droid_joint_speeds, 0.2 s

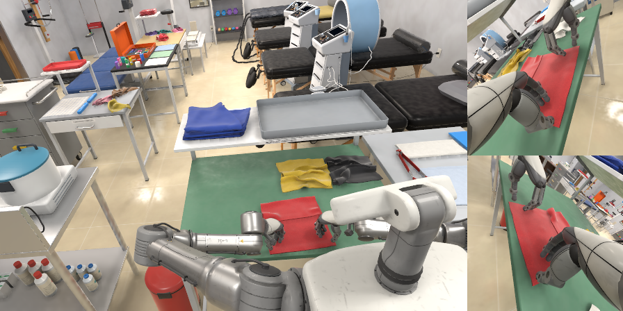R joints 39 44 -65 121 31 -61 38, 543 -69 32, 0 0 -100, 71 70 0, 31, tips 15 27 134, 25 75 135, 6 75 135, -11 75 132. L joints 55 61 -89 123 26 -40 55, 539 142 32, 0 0 -100, -72 70 0, 32, tips 15 -27 134, 25 -75 135, 7 -75 135, -11 -75 131. Torso joints 702. Base. Camera -245 255 1028, 82 1 -57, -6 -99 -10

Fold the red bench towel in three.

[-0.03, -0.01, -0.01, -0.04, -0.03, 0.03, -0.02, 0.70, 0.000, 0.000, 0.000, 0.000, 0.000, 0.000, 0.000, 0.000, 0.000, 0.000, 0.000, 0.000, -0.04, -0.03, 0.00, -0.05, -0.04, 0.02, 0.00, 0.69, 0.000, 0.000, 0.000, 0.000, 0.000, 0.000, 0.000, 0.000, 0.000, 0.000, 0.000, 0.000, 0.000, 0.000, 0.000, 0.00]
